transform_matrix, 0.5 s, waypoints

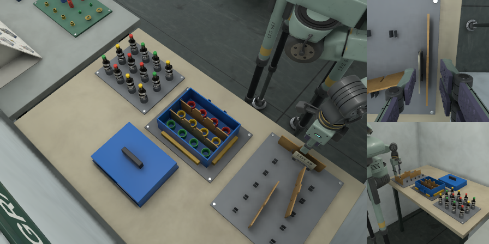R 493 161 104, 0 0 -100, -99 12 0, 31. Base. Camera 973 80 890, -38 -29 -88, -57 82 -2
matrix: -0.119 -0.993 0.001 0.493 -0.993 0.119 -0.005 0.161 0.004 -0.001 -1.000 0.104; gripper: 0.031
base: 0.000 0.000 0.000

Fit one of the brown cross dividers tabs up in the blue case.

matrix: -0.128 -0.992 0.000 0.494 -0.992 0.128 -0.002 0.160 0.002 0.000 -1.000 0.081; gripper: 0.018
